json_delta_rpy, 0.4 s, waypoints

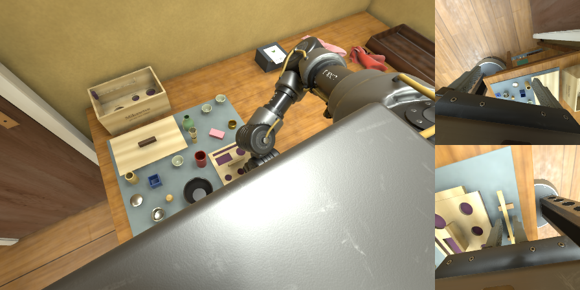R 221 -249 32, 0 0 -100, -100 5 0, 22. L 411 371 317, 0 0 -100, 84 -54 0, 110. Base. Head -30 62. Camera 106 -32 739, 41 -23 -88, -50 -87 0

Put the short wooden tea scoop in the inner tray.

{"right": {"position": {"x": -0.2, "y": 0.1, "z": 0.2}, "rotation": {"roll": 0.1, "pitch": 0.0, "yaw": -0.8}, "grip": 0.06}, "left": {"position": {"x": 0.0, "y": 0.1, "z": -0.1}, "rotation": {"roll": 0.2, "pitch": -0.1, "yaw": -0.4}}, "head": {"pan": 0.3, "tilt": -0.1}}
